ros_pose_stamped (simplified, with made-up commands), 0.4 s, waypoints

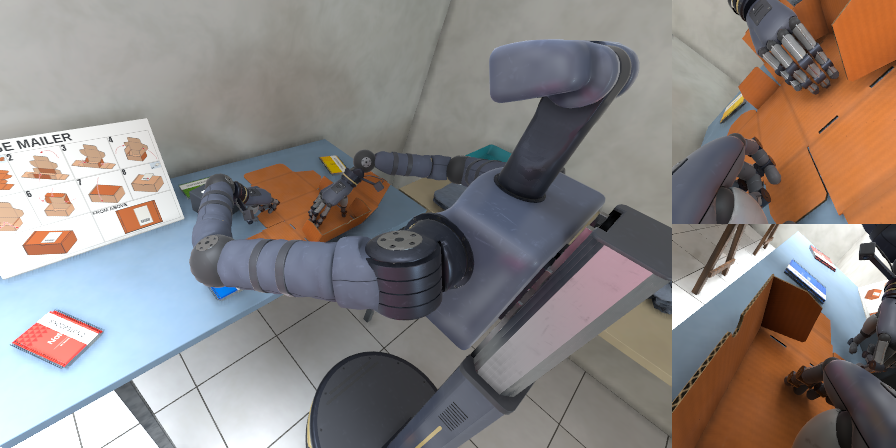R 507 -54 15, 2 4 -100, 4 100 4, 96, tips 15 -13 123, 21 106 124, 4 105 126, -13 107 121, -28 103 103. L 622 135 16, 15 -16 -97, -5 98 -17, 22, tips 17 -21 106, 17 -73 107, 6 -44 75, -10 -40 66, -22 -39 59. Base. Camera -71 521 703, 52 -55 -65, -62 -77 15
right_pose: {position: {x: 0.5068, y: -0.0539, z: 0.0150}, orientation: {x: 0.018, y: 1.000, z: 0.021, w: 0.010}}
right_gripper: {position: 0.0960}
right_thumb: {thumb_x: 0.0154, thumb_y: -0.0126, thumb_z: 0.1229}
right_index: {index_x: 0.0213, index_y: 0.1060, index_z: 0.1241}
right_middle: {middle_x: 0.0045, middle_y: 0.1052, middle_z: 0.1260}
right_ring: {ring_x: -0.0127, ring_y: 0.1070, ring_z: 0.1214}
right_little: {little_x: -0.0277, little_y: 0.1030, little_z: 0.1030}
left_pose: {position: {x: 0.6222, y: 0.1347, z: 0.0163}, orientation: {x: -0.031, y: 0.993, z: -0.085, w: 0.075}}
left_gripper: {position: 0.0224}
left_thumb: {thumb_x: 0.0165, thumb_y: -0.0210, thumb_z: 0.1061}
left_index: {index_x: 0.0166, index_y: -0.0728, index_z: 0.1074}
left_middle: {middle_x: 0.0065, middle_y: -0.0439, middle_z: 0.0746}
left_ring: {ring_x: -0.0100, ring_y: -0.0402, ring_z: 0.0660}
left_little: {little_x: -0.0216, little_y: -0.0393, little_z: 0.0595}
base: {forward: 0.0000, left: 0.0000, turn_left: 0.000}

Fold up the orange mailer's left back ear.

right_pose: {position: {x: 0.5059, y: -0.0551, z: -0.0059}, orientation: {x: 0.017, y: 1.000, z: -0.002, w: 0.000}}
right_thumb: {thumb_x: 0.0134, thumb_y: -0.0076, thumb_z: 0.1239}
right_middle: {middle_x: 0.0024, middle_y: 0.1116, middle_z: 0.1268}
right_ring: {ring_x: -0.0128, ring_y: 0.1066, ring_z: 0.1216}
right_little: {little_x: -0.0280, little_y: 0.1040, little_z: 0.1024}
left_pose: {position: {x: 0.6267, y: 0.1337, z: -0.0004}, orientation: {x: -0.032, y: 0.993, z: -0.086, w: 0.073}}
left_gripper: {position: 0.0226}
left_thumb: {thumb_x: 0.0165, thumb_y: -0.0208, thumb_z: 0.1061}
left_index: {index_x: 0.0165, index_y: -0.0722, index_z: 0.1074}
left_middle: {middle_x: 0.0065, middle_y: -0.0434, middle_z: 0.0743}
left_ring: {ring_x: -0.0101, ring_y: -0.0406, ring_z: 0.0661}
left_little: {little_x: -0.0213, little_y: -0.0389, little_z: 0.0595}
